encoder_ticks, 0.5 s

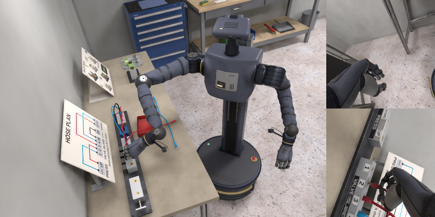R joints 93 35 -117 86 27 -85 43, 664 -358 940, 6 -88 -47, 100 6 0, 0, tips 14 40 105, 19 55 108, 6 46 62, -10 43 56, -22 42 51. L joints -51 5 27 120 44 -41 -31, 200 363 659, 0 0 -100, -100 -1 0, 15, tips 15 -32 124, 21 -62 125, 4 -62 126, -12 -63 122, -28 -65 109. Torso joints 671. Base. Camera 1201 335 1936, -61 -45 -66, -49 86 -13
3101,2447,718,3022,2350,1083,2539,0,14,40,105,19,55,108,6,46,62,-10,43,56,-22,42,51,1462,2109,2357,3417,2548,1580,1694,15,15,-32,124,21,-62,125,4,-62,126,-12,-63,122,-28,-65,109,671,0,0,2048

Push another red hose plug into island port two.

3100,2447,721,3023,2361,1091,2546,0,21,61,90,24,34,92,6,46,62,-11,43,56,-22,42,51,1465,2110,2355,3412,2548,1583,1692,15,15,-31,125,21,-62,125,4,-62,126,-13,-63,122,-28,-65,109,673,0,0,2048
